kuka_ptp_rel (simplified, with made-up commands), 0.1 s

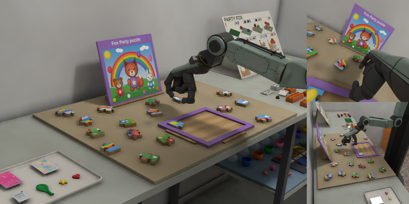R joints 24 -1 101 -3 -62 17, 550 -190 60, 9 10 -99, 79 -62 1, 30, tips 22 22 129, 22 90 131, 8 52 89, -13 48 79. Torso joints 771. Base. Camera 302 1242 585, 21 -91 -35, -97 -25 6

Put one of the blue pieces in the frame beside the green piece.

PTP_REL {A1 2.33, A2 1.27, A3 -1.32, A4 4.64, A5 -0.72, A6 -8.36}
GRIP(29.8)
